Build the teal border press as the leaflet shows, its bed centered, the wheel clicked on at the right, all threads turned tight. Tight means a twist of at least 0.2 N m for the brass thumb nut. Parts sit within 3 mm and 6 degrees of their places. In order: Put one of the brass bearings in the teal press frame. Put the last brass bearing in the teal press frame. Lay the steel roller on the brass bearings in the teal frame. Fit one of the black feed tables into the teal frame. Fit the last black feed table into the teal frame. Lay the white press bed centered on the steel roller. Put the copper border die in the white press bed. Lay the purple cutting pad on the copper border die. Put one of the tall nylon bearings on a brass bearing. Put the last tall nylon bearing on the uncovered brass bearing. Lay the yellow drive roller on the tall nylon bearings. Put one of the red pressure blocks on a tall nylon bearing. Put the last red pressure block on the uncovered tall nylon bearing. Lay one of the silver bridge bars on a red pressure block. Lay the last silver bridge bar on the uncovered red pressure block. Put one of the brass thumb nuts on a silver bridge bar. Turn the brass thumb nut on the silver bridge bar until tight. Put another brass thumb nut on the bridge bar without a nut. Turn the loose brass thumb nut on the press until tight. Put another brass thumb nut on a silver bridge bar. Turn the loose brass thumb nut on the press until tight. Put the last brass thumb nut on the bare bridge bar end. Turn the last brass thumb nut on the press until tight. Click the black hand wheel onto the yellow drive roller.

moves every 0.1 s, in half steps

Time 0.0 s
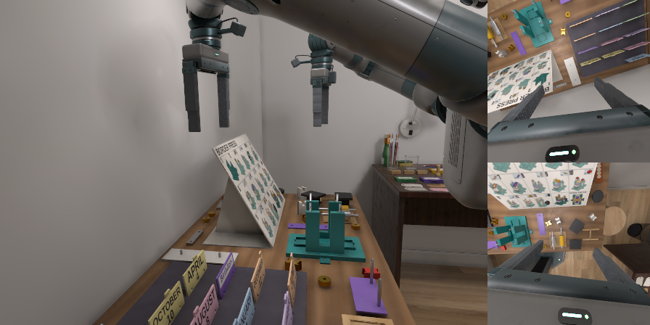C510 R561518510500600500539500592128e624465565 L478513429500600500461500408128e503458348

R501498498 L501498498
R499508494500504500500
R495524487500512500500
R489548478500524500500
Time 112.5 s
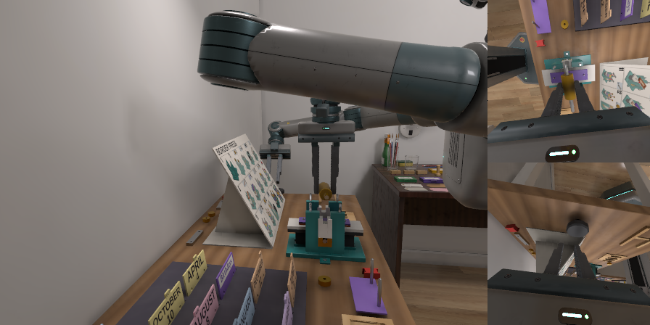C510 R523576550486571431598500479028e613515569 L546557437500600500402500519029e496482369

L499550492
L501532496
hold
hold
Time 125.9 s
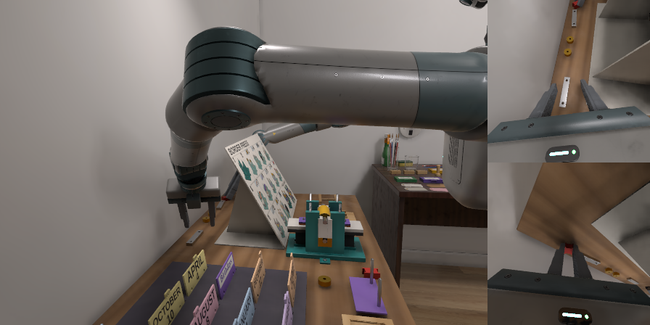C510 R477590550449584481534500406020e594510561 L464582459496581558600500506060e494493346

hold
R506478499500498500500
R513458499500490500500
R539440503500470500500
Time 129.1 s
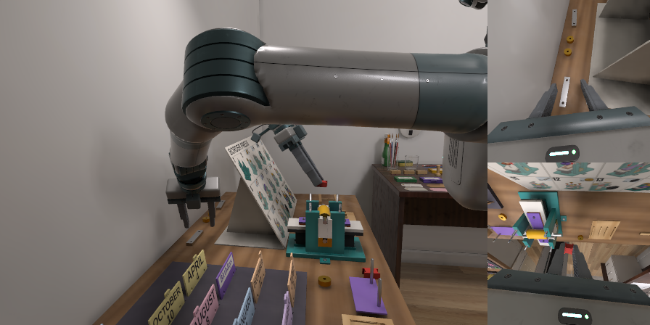C510 R549555462551584481535500594019e569499541 L464582459496581559600500506060e494493346

R488508392500476500500
R492522424500484500500
R497532456
R501528481499496502500
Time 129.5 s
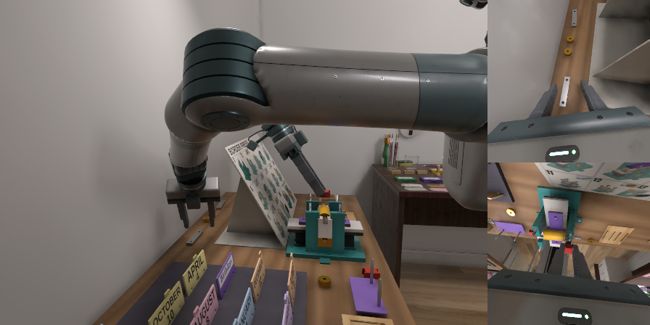C510 R547558447553584487525500597019e558501527 L464582458496581559600500506060e494493346

hold
R503504500
hold
hold
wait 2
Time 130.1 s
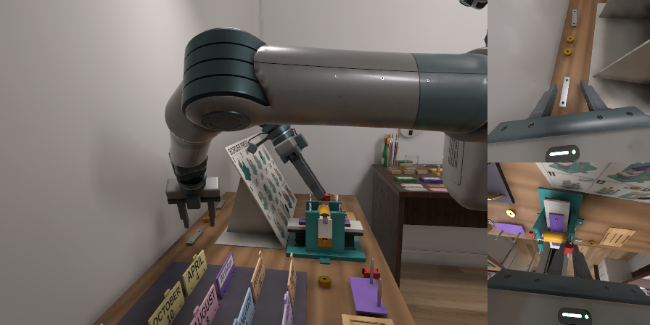C510 R547560446552584487524500597019e557503527 L464582459496581559600500506060e494493346

R503500502
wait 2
R502504504
R502508504e500502500
R502512504e500504500
R503516502
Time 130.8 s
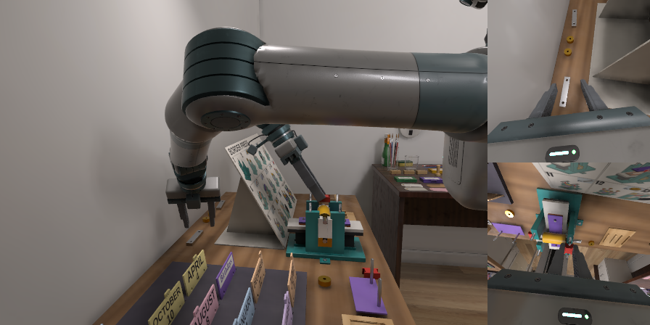C510 R547561447553584487524500597019e558503527 L464582459496581559600500506060e494493346

R502518501
R502518501
R502514501
R502506501500500500500
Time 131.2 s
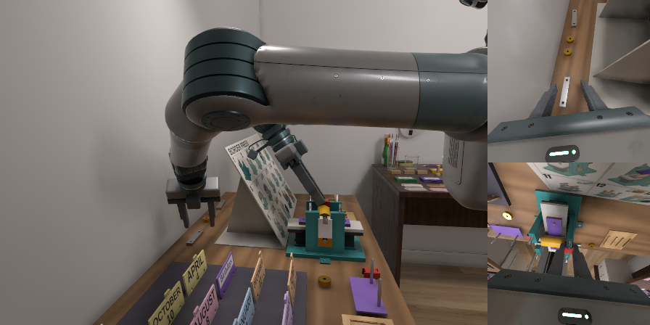C510 R547564447553584486524501597019e558505527 L464582459496581559600500506060e494493346

hold
hold
R502500501500500500510
R502500501500500500508
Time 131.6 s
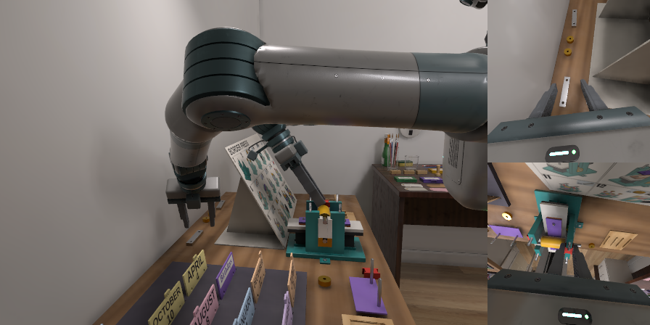C510 R547565447553584486524501597021e558505527 L464582459496581559600500506060e494493346

hold
R504498501
R504494501
R504478498
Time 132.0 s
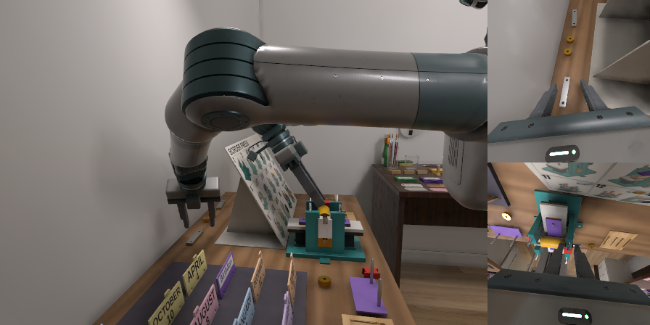C510 R547565447553584486524501597027e558505527 L464582459496581559600500506060e494493346

R503458495500500503500
R508436481501500508500
R516426463502498514500
R528436432506496523500e480430462
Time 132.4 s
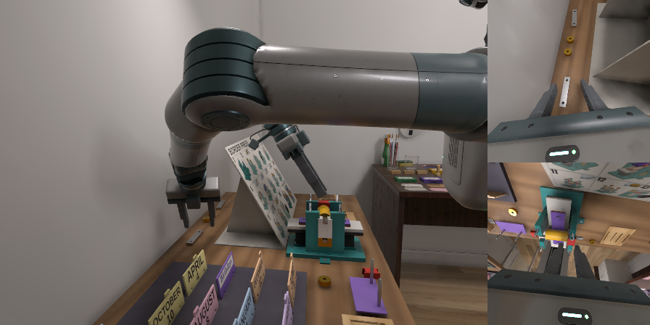C510 R547558445551585487524501597027e557499526 L464582459496581559600500506060e494493346

R537456406509494533500
R541480385510492541500
R544494377509492543500
R546502376508492545500
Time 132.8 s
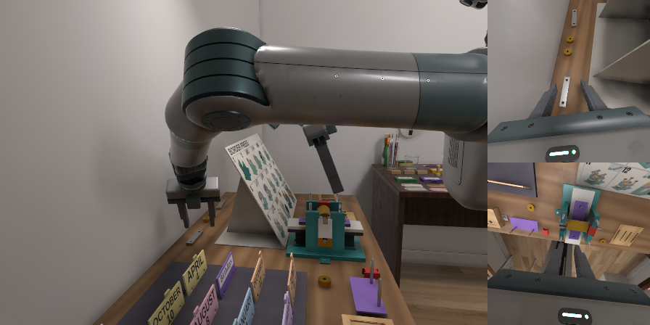C510 R553552428531595494520500598027e552487514 L464582458496581559600500506060e494493346

R543508379506494543500
R541524389506494541500
R536540403505496535500
R529560427502496526500
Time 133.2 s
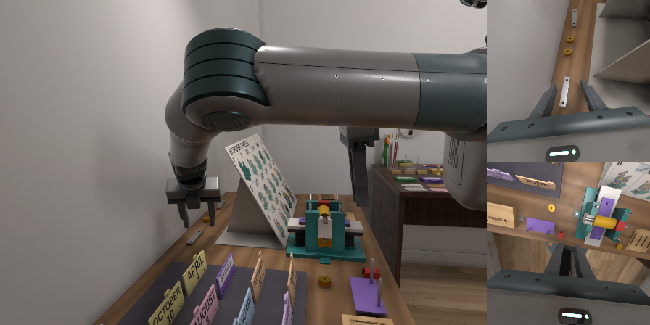C510 R560555409509600499516499599027e546479493 L464582458496581559600500506060e494493346

R521572449500496517500e481518426
R512580472499498512500
R509580484
R505580493
